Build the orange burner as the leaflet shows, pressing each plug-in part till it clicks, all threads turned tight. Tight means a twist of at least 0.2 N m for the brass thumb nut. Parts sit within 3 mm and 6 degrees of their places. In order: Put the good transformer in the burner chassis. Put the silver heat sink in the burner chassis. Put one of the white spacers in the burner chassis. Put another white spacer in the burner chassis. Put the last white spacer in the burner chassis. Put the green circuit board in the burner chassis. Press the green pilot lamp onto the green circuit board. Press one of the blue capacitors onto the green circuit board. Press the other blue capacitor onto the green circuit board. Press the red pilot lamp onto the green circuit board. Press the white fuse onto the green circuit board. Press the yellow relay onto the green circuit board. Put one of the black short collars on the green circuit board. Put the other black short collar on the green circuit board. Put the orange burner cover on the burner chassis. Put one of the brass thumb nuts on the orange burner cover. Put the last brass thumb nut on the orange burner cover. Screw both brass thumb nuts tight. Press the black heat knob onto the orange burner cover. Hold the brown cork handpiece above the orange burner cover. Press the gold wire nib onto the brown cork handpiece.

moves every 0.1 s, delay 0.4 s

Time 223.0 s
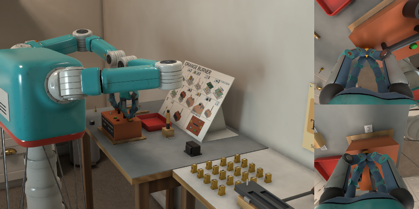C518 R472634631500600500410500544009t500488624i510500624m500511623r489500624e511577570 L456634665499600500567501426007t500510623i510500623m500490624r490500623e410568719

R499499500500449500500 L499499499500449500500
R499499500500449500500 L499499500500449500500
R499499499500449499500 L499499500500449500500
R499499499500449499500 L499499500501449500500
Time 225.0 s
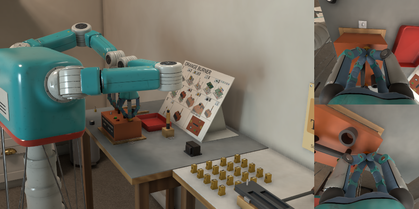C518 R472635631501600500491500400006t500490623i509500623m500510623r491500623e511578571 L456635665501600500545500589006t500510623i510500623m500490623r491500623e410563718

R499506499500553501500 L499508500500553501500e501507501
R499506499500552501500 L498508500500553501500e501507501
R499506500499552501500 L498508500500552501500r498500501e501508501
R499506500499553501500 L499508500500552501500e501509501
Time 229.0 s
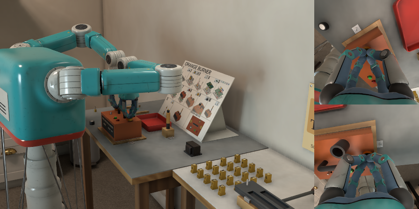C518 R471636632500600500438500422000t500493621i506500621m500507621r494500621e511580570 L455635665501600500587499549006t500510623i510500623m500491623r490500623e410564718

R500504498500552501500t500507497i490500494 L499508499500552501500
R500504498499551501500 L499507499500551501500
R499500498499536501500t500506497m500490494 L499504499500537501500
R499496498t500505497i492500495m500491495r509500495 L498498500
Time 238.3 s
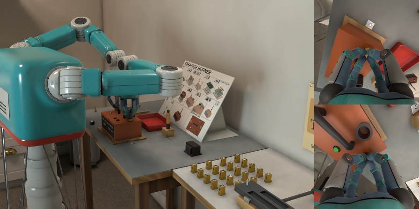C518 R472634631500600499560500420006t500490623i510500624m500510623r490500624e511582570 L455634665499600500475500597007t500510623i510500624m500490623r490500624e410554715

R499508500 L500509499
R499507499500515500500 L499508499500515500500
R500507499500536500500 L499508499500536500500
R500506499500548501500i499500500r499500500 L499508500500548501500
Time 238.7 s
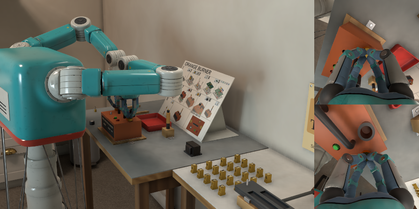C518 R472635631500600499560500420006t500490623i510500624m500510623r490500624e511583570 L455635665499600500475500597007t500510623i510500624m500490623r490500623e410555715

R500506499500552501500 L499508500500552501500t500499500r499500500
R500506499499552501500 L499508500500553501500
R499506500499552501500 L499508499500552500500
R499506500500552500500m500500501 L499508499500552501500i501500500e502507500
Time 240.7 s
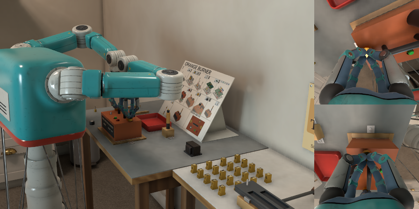C518 R472634631500600500400500504006t500490623i509500623m500510624r490500624e511585570 L455634665499600500591501458006t500509624i510500624m500490624r489500624e410563718

R500499499500449500500 L499499499500449499500
R499499500500449500500 L499499500500449499500
R499499500500449500500 L499499500500449500500
R499499499500449499500 L500499499500449500500
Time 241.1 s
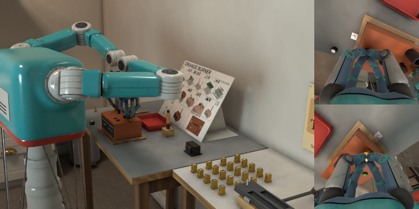C518 R472634631500600500420500440006t500490623i509500623m500510623r490500623e511585570 L455634665499600500597501524006t500509623i510500624m500490624r490500624e410559716

R500499499500450499500 L500499499500449500500
R499499500500449500500 L499499500500449500500
R499499500500449500500 L499499500500450500500
R499503499500464500500 L499503499500464500500
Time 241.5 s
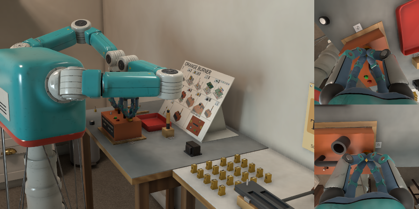C518 R472634631499600500484499401006t500490623i509500623m500510623r490500623e511585570 L455634665500600500552500585006t500509623i510500624m500490624r490500624e410556715

R500508499 L499509499e503499496
R500507500500512500500 L500508500500512500500e503505499
R500506500500536500500i501500500 L500508500500536501500m500499500e502511503
R500505499499549501500m500500501r500500501 L499508501500549501500i501500500
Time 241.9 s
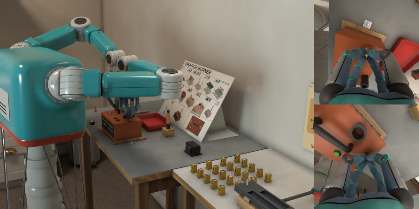C518 R472635631500600500558500418006t500490623i509500623m500510623r490500623e511585570 L455635665500600500477500597006t500509623i510500624m500490624r490500624e410554714

R500505499499552501500 L499507501500552500500
R500505499499552500500t500499501i502500501e500502500 L499507501500552500500t500501501
R501505500500553500500 L499507501501553501500m500498501r498500501
R501505500500553500500t500498502 L499507501501553501500
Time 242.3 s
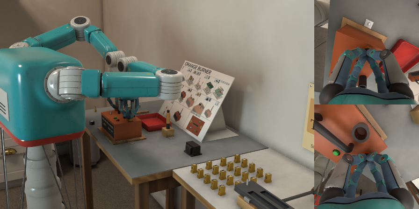C518 R472636631500600500520500402005t500491622i509500622m500509622r491500622e511586570 L455635665500600500518500598004t500509623i509500623m500491623r491500623e410555715

R501505500500553500500i502500502m500502502r498500502 L499507500500553501500i502500501r497500501
R500505500500552500500r497500502 L499507500500552501500t500503502i502500502
R500505499500552501500t500497502 L499507500500552501500m500497502r497500502
R500506499499552501500t500497501m500503501 L499507500500553501500r497500502
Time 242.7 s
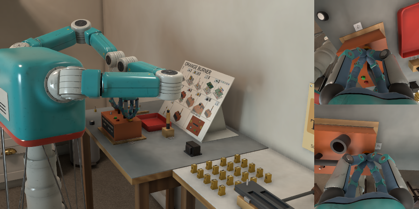C518 R472636631500600500454500411003t500492622i509500622m500508622r492500622e511586570 L456635665500600500576499565003t500508622i509500622m500491622r492500622e410559716

R500506499499553501500m500503501 L499507500500553501500t500504502i503500502r497500502e501507501
R500506499499553501500t500497501r497500501 L499507501500553501500m500497502
R500506498500552501500t500497501i503500501 L498507501500552501500
R500506499500537500500m500503501 L498507501500537501500t500504502i504500502r496500502
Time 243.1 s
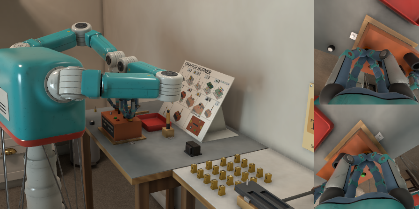C518 R472635631500600501405500468004t500491623i509500623m500508623r491500623e511587571 L456635665500600500600500494004t500508623i508500623m500491622r491500622e410562717

R500506499499517500500m500503502 L498507501500516501500m500496502
Rr497500502 Lt500504502
Ri504500502m500504502 L498507500500502501500
Rt500497502r496500502 Li504500502
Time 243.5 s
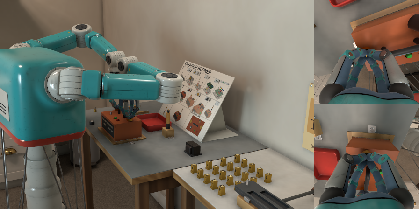C518 R472635631500600501408500540005t500491623i509500623m500509623r491500623e511589570 L456635665501600500570500428004t500509623i509500623m500491623r491500623e410563718

Rt500495502i506500502m500506502r494500502 Lt500506502i506500502m500494502r495500502
R500502498t500485502i516500502m500516502r484500502 L498503500t500516502i516500502m500484502r485500502
R500496498t500480501i521500501m500521501r479500501 L498497500t500521501i522500501m500479501r479500501
R500494499500491500500t500479500i521500500m500522500r478500500 L499495500500490501500t500522501i522500501m500478501r478500501
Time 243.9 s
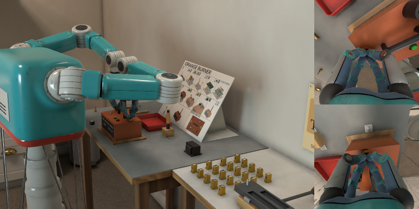C518 R472635632500600500412500547005t500491623i509500623m500509623r491500623e511589571 L456635665501600500565499424005t500509623i509500623m500491623r491500623e410564718

R499496500500478500500t500495499i509500500m500510500r491500499 L500496500500475500500t500505499i512500500m500489500r490500500
R499498499500470500500t500503499i499500499m500499499r501500499 L499498500501467500500t500496499i499500499m500501499r501500499
R500499499500468500500t500506500i494500500m500494500r505500500 L499498500501465500500t500493499i494500499m500506499r506500499
R499499500500468500500t500504500r505500501 L500499499500464500500
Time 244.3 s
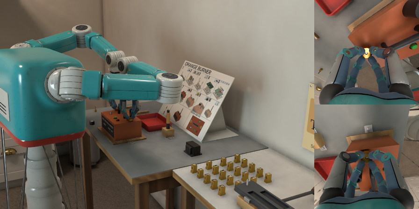C518 R472635631500600500411500545032t500476624i522500624m500522624r478500624e511588571 L455635665500600500566500425033t500524624i522500624m500478624r478500624e410563718

R499499500500469500500t500502500r503500500 L499499499500465500500
R499502500500478500500 L499502500500475500500t500499500i498500500
R500505499500490500500 L499505500
R499506499 L499506500500498500500e501500499
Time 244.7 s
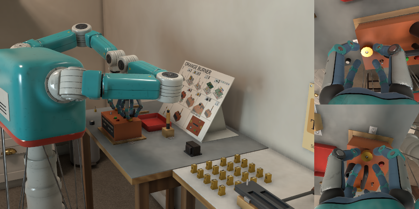C518 R472634631500600500400500502036t500476623i525500623m500525623r475500623e511588570 L455634665499600500594501465036t500524623i525500623m500475623r475500623e410561717

R499505500 L499505499
hold
hold
L500499500
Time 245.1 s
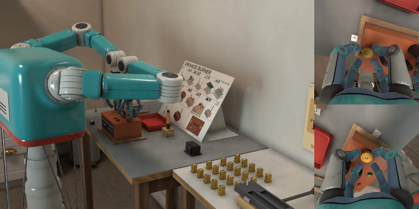C518 R472636631499600500403499476033t500477623i523500623m500523623r478500623e511589570 L455636665499600500600501494033t500523623i523500623m500477623r477500623e410561717

hold
Rt500502500i498500500m500498500r501500500 Lt500498500i498500500m500501500r501500500
Rt500505500i495500500m500495500r505500500 Lt500495500i495500500m500505500r505500500
Rt500505500i495500500m500494500 Lt500495500
Rt500505500i494500500m500494500r505500500 Lt500495500i495500500m500505500r505500500
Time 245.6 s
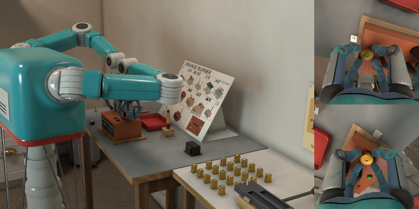C518 R472637631499600500403499476032t500477623i523500623m500523623r478500623e511589570 L455637665499600500600501494033t500523623i523500623m500477623r477500623e410561717

Rt500505500i494500500m500494500r505500500 Lt500495500i495500500m500505500r505500500
Rt500505500i499500500m500499500r503500500 Lt500500499i495500500m500505500r505500500
Rt500510495i485500492m500485492r514500493 Lt500497499i496500499m500503499r503500499
Rt500522485i468500477m500467476r531500478 Lt500483491i477500486m500522487r522500487
Rt500531474i458500460m500457459r541500461 Lt500471481i463500469m500536471r537500470
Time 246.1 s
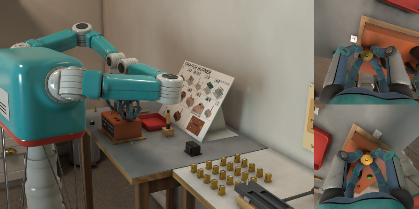C518 R472637631499600500403499476022t500482624i518500624m500518624r482500623e511589570 L455637665499600500600501494023t500518624i518500624m500482623r481500623e410561717

Rt500531474i458500459m500458458r541500460 Lt500467473i458500458m500541460r542500459
Rt500526478i461500462m500460462r538500463 Li459500460m500540462
R500501499 Lt500468475r541500461
Lt500470476i460500463m500539465r539500464
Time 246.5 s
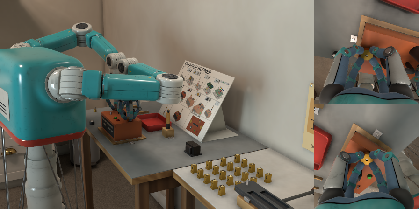C518 R472637631499600500403499476012t500488621i514500622m500514622r486500622e511589570 L455637665499600500600501494019t500516623i516500623m500484622r484500623e410561717

Lt500473478i461500462m500538464r539500463
hold
R500501499500505499500 L499501500500505500500
R500501499500512499500 L499501500500512500500
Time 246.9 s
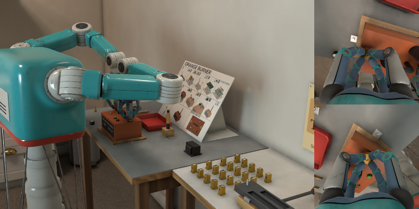C518 R472637631499600500403499476012t500488621i514500622m500514622r486500622e511589570 L456636665499600500600501494013t500512621i514500622m500486621r486500621e410561717

R500501499500517500500 L499501500500516500500
R500501499500519500500 L499501500500518500500
R500501499499520500500 L499501500500520500500
R500501499499520499500 L499501500500520500500
R500501499500520499500 L499501500500520500500
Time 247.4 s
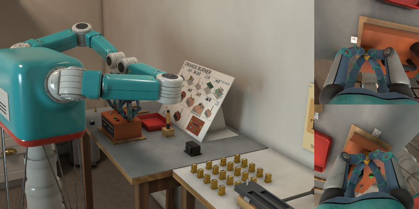C518 R472637631499600500400499494012t500488621i514500622m500514622r486500622e511589570 L456636665499600500597501477013t500512621i514500622m500486621r486500621e410562717

R500501499500520500500 L499501500500520500500
R500501499500519500500e500499500 L499501500500520500500
R500501499500519500500 L499501500500519500500
R500501499500517500500 L499501500500517500500
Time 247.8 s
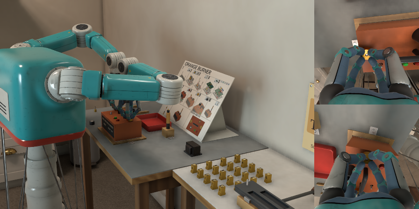C518 R472637631500600500402500519012t500488621i514500622m500514622r486500621e510590570 L456636665500600500588500453013t500512621i514500622m500486621r486500621e410563717

R500501499499515500500 L499501500500516500500
R500501499499511499500 L499501500500511500500
hold
L499501500500503500500
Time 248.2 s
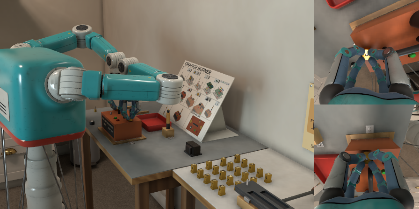C518 R472637631499600500410499543012t500488621i514500622m500514622r486500622e511589570 L456636665500600500573500432013t500512621i514500622m500486621r486500621e410564718

hold
R500499500500500500500 L500499500500500500500
hold
hold
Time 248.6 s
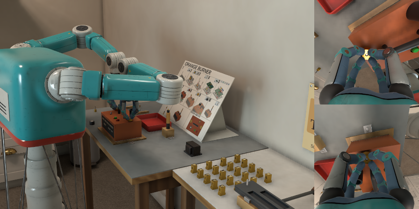C518 R472637631500600500414500550012t500488621i514500622m500514622r486500621e511589570 L456636665500600500567500426013t500512621i514500622m500486621r486500621e410564718

hold
hold
Rt500524481i463500466m500463466r536500467 Lt500476481i464500467m500536468r536500468
Rt500511492i478500484m500478484r521500485 Lt500490492i480500485m500520486r520500486
Rt500494500i501500498m500501498r498500498 Lt500509501i504500499m500496499r496500499
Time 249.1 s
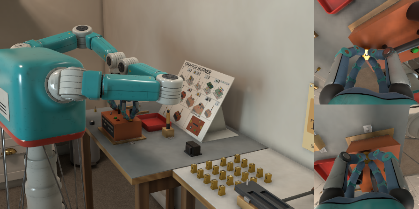C518 R472637631499600500413500550012t500488621i515500622m500514622r486500621e511589570 L456636665500600501568501427013t500512621i514500622m500486621r486500621e410564718

Rt500487502i510500501m500510501r489500501 Lt500516503i514500502m500486502r486500502
Rt500485503i512500502m500512502r487500502 Lt500519503i517500502m500483502r484500502
Rt500487503i512500502 Lt500515503i514500503m500486503
Rt500496501i505500501m500505501r495500501 Lt500505501i506500501m500494501r494500501
Lt500499500i501500500r499500500
Rt500502500i499500500r501500500 Lm500501500
Lr501500500
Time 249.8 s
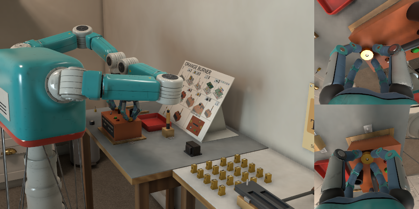C518 R472637631500600500414500550035t500475623i524500623m500524623r476500623e511589570 L456637665500600500567500426043t500529623i527500623m500473623r473500623e410564718

R502494500500498500500 L496494500500501500500
R507487501500494500500 L492486501500502500500
R516482503500486500500 L482484505
R527481505500475499500 L467489511
R533483507500468499500 L458498516
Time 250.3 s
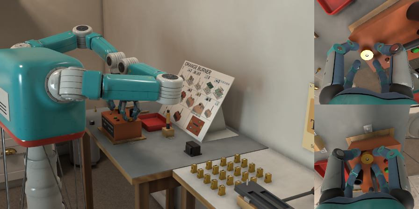C518 R472636631500600500413500549036t500475623i525500623m500525623r475500623e511589570 L455636665500600500567500426043t500529623i528500623m500472623r472500623e410564718

R535485508500466500500 L456509517
R535487508500465500500 L458520515
R535489508500465499500 L461527513
R535491508500466499500 L468529511
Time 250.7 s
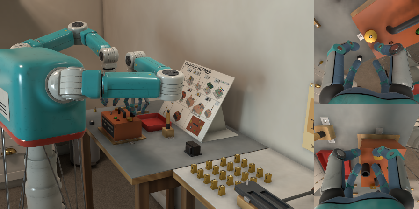C518 R483629634500600500402500518036t500475623i525500623m500525623r475500623e511584568 L443632670500600500566500425043t500528623i528500623m500472623r472500623e401560725

R535492507500466499500 L478530508
R533494507500467500500 L488526504e497515505
R529497506500471500500 L495520501e502510501
R520501504500479499500 L499512500e502507501
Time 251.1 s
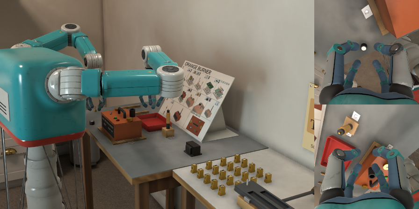C518 R501624638500600500408500461036t500475623i525500623m500525623r475500623e512581567 L425645676500600500566500425043t500528623i528500623m500472623r472500623e391566734

R510506502501488499500
R503507501501495500500
R501503500500499500500
hold
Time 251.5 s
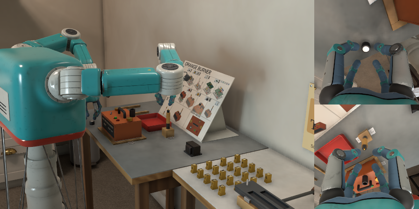C518 R512624641500600499427499431036t500475623i525500623m500525623r475500623e511580569 L423653677500600500566500425043t500528623i528500623m500472623r472500623e391571735

hold
hold
L500506500t500495500i495500500m500505500r505500500
L501513501
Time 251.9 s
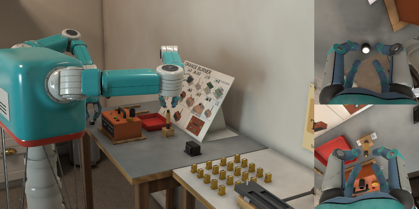C518 R513626641500600500430500428036t500475623i525500623m500525623r475500623e511581569 L423653677500600500566500425043t500528623i528500623m500472623r472500623e391571735

L501513501t500495500i495500500
R499499499 L500508500t500495500i495500500m500505500r505500500
L499503499t500495500i495500500m500505500r505500500
Lt500495500i495500500m500505500r505500500
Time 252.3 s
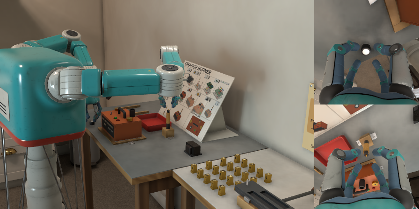C518 R513626641500600500430500428036t500475623i525500623m500525623r475500623e511581569 L423656677500600500566500425037t500525623i526500623m500475623r474500623e391573735

L499499500t500495500i495500500m500505500r505500500
L500499500t500495500i495500500m500505500r505500500
Lt500495500i495500500m500505500r505500500
Lt500501500i497500500m500501500r505500500
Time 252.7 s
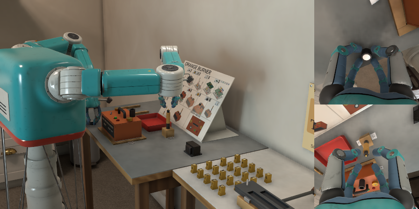C518 R513626641500600500430500428036t500475623i525500623m500525623r475500623e511581569 L423658677500600500566501425026t500519623i520500623m500480623r480500623e392575735

Lt500494497i491500496m500509496r508500496
L499497499t500484491i477500486m500524486r522500486
L500488498t500475483i466500474m500534474r533500474
L503476497t500474482i464500471m500536471r534500472
L509464491500498500500i465500472m500535472r533500473
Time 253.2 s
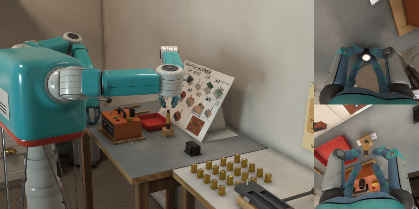C518 R513626641500600500430500428036t500475623i525500623m500525623r475500623e511581569 L424658677500600500566501425021t500517623i517500624m500482624r483500624e392575735

L516457483500496500500t500476483r533500474
L523458476500496500500i466500473e520474482
L527462472500495500500e525478477
L530468469500494500500e528483473
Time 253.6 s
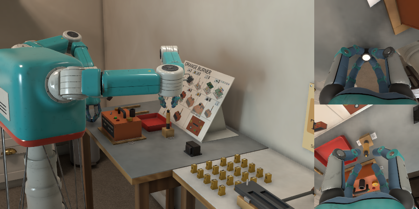C518 R513626641500600500430500428036t500475623i525500623m500525623r475500623e511581569 L425651676500600500566500425016t500514622i515500622m500484622r485500622e392569734

L532474468500494499500
L530482469500494499500
L526489474499495500500
L516499484499497500500
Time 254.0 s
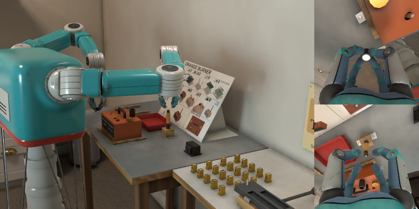C518 R513626641500600500430500428036t500475623i525500623m500525623r475500623e511581569 L438633664500600500572500431016t500514622i515500622m500484622r485500622e403560724

L507506492500498499500
L502506497
hold
hold
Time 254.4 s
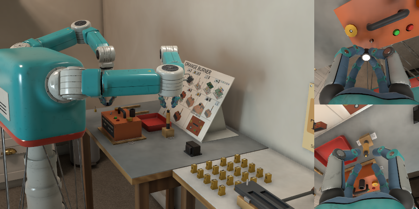C518 R513626641500600500430500428036t500475623i525500623m500525623r475500623e511581569 L449628654500600500577500436016t500514622i515500622m500484622r485500622e412559714

hold
hold
R499506500t500504500i497500500m500496500r503500500 L500504500500500499500
R498516500t500505500i496500500m500495500r504500500 L500508500
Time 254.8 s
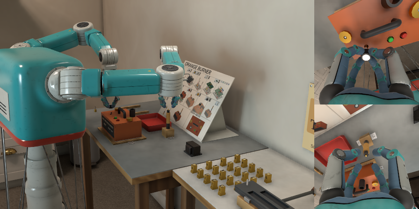C518 R513626641500600500430500428036t500475623i525500623m500525623r475500623e511581569 L450630653501600500578499437016t500514622i515500622m500484622r485500622e413559713

R498524500i496500500 L500508499500500499500
R499526500t500505500i496500500m500495500r504500500 L500505499
R499520500t500505500i496500500m500495500r504500500 L499503499
R499512500t500505500i496500500m500495500r504500500 L499502499
R499505499t500505500i496500500m500495500r504500500 L499502500
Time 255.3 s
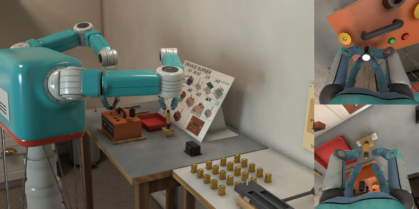C518 R513631641500600500430500428029t500479623i523500623m500522623r478500623e511585569 L450633653501600500578499437016t500514622i515500622m500484622r485500622e414561713

Rt500505500i495500500m500495500r504500500 L499502500
Rt500505500i495500500m500495500r504500500 L499502500
Rt500501500i495500500m500499500r504500500 L499503499
Rt500499499i495500500r505500500
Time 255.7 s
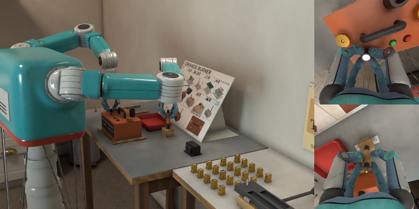C518 R512639641500600500430500428019t500484623i518500623m500517623r482500623e511588569 L450635653502600500578498437016t500514622i515500622m500484622r485500622e414562713

Rt500499499i495500500r505500500
Rt500512494i487500492m500483491r513500492
Rt500521488i473500481m500470480r526500481
Rt500527481i465500469m500462469r535500469
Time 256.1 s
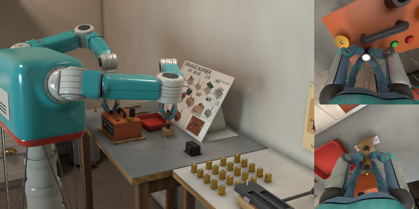C518 R513639641500600500430500428015t500487624i514500623m500515624r485500623e511588569 L450636653502600500578498437016t500514622i515500622m500484622r485500622e414563713

Rm500463469r534500471
Rt500525482r533500472 L499499500t500473479i461500465m501539465r537500467
Ri467500471 L499502500t500467471i457500452m500544452r542500455
L499505500t500466469i456500449m500544449r543500452
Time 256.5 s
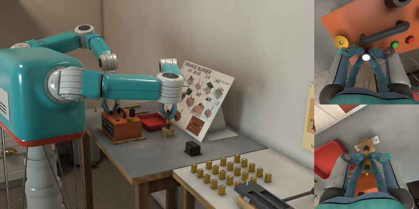C518 R513639641500600500430500428011t500489622i512500623m500513623r488500622e511588569 L450636653502600500578498437016t500514622i515500622m500484622r485500622e414563713

L499506499
L499509499i457500450
L499510500m500544451
L499511500i456500451r543500451
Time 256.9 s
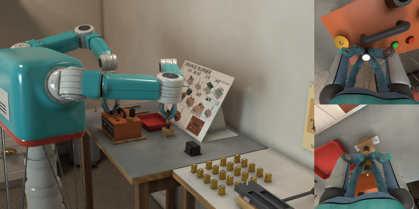C518 R512639641500600500430500428010t500490622i511500622m500513623r488500622e511588569 L450637653502600500578498437016t500514622i515500622m500485622r486500622e414563713

L499511500
Ri467501472r533501473
hold
hold
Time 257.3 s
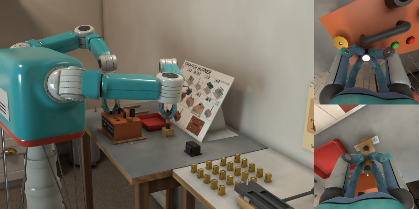C518 R512639641500600500430500428010t500490622i511500622m500513623r488500622e511588569 L450637653503600500578498437016t500513621i515500621m500484622r486500621e414564713

R500488500 L499504500t500480487i471500480m500529480r528500480
R499477500500499500500 L499498500t500499500i499500500m500501500r501500500
R493466501500495500500 L499497500t500501500i501500500m500499500r499500500
R484460501500491500500i468501473m500463468r533501473 L499496500t500502500i502500500m500498500r498500500
R473461502500485500500 L497488503t500503499i502500499m500498499r498500499
